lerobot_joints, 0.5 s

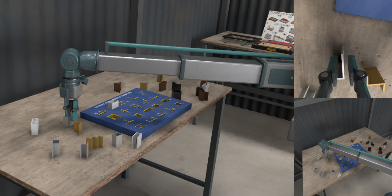R joints -36 91 283 283 0 -91 115, 885 596 892, 1 0 -100, -98 -18 -1, 16. Torso joints 607. Base. Camera -9 1518 1465, 48 -80 -36, -84 -53 6
{"j1.pos": -35.6, "j2.pos": 91.2, "j3.pos": 282.5, "j4.pos": 282.5, "j5.pos": -0.4, "j6.pos": -91.0, "j7.pos": 115.1, "grip.pos": 17, "t1.pos": 607.5, "forward.pos": 0.0, "left.pos": 0.0, "turn_left.pos": 0.0}

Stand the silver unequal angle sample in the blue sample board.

{"j1.pos": -35.6, "j2.pos": 91.2, "j3.pos": 282.4, "j4.pos": 282.4, "j5.pos": -0.5, "j6.pos": -91.0, "j7.pos": 115.1, "grip.pos": 1, "t1.pos": 607.5, "forward.pos": 0.0, "left.pos": 0.0, "turn_left.pos": 0.0}
